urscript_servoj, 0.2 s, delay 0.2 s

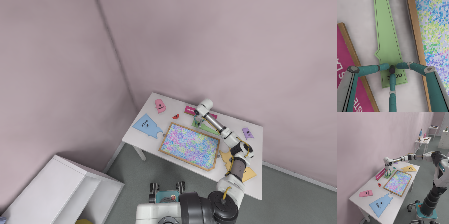R joints 61 43 -61 89 67 -95 -71, 637 -301 22, 1 0 -100, -34 94 0, 21, tips 0 -16 199, 15 8 199, -15 8 200. Torso joints 349. Base. Camera 83 -11 1062, 56 -2 -83, -4 -100 0
servoj([1.0582, 0.7541, -1.0596, 1.5551, 1.1660, -1.6630, -1.2439])
rq_move(224)
set_thumb([0.000, -0.016, 0.199])
set_index([0.015, 0.008, 0.199])
set_middle([-0.015, 0.008, 0.200])
set_torso([0.349])
set_base([0.000, 0.000, 0.0000])

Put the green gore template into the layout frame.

rq_move(255)
set_thumb([0.000, -0.005, 0.196])
set_index([0.002, 0.001, 0.196])
set_middle([-0.001, 0.000, 0.195])
